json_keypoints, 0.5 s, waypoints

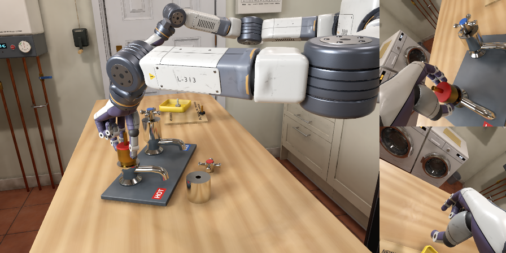R 759 -75 183, 3 3 -100, 98 21 3, 30, tips 15 15 124, 15 78 125, 6 44 74, -10 40 66, -21 39 60. L 632 392 96, 0 0 -100, -79 61 1, 45, tips 15 -17 124, 24 -77 125, 6 -76 126, -10 -42 57, -22 -41 51. Base. Camera 340 941 368, 24 -91 -35, -97 -24 -4
{"right": {"points": [756.1, -78.4, 302.9, 734.5, -80.1, 182.2, 783.8, -69.4, 183.8], "thumb": [15.5, 15.5, 124.5], "index": [15.1, 78.1, 125.1], "middle": [6.2, 43.8, 74.0], "ring": [-9.6, 39.9, 65.8], "little": [-21.3, 38.9, 59.6]}, "left": {"points": [632.2, 391.5, 216.3, 605.9, 412.0, 96.5, 657.2, 372.2, 96.0], "thumb": [14.8, -16.6, 124.4], "index": [23.8, -76.7, 125.3], "middle": [5.5, -76.4, 125.5], "ring": [-10.0, -41.8, 57.0], "little": [-22.1, -41.3, 51.4]}, "base": [0.0, 0.0, 0.000]}

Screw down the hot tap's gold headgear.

{"right": {"points": [756.7, -78.4, 302.5, 735.0, -80.1, 181.8, 784.3, -69.5, 183.4], "thumb": [15.4, 15.6, 124.5], "index": [15.7, 78.0, 125.0], "middle": [6.2, 44.0, 73.6], "ring": [-9.6, 39.9, 65.9], "little": [-20.9, 39.0, 59.1]}, "left": {"points": [633.2, 391.4, 216.2, 601.0, 384.2, 96.3, 664.4, 398.8, 96.1], "thumb": [15.0, -16.4, 124.4], "index": [23.8, -76.8, 125.3], "middle": [6.5, -76.8, 125.5], "ring": [-10.0, -40.5, 65.4], "little": [-21.1, -39.6, 58.4]}, "base": [0.1, -0.2, 0.000]}
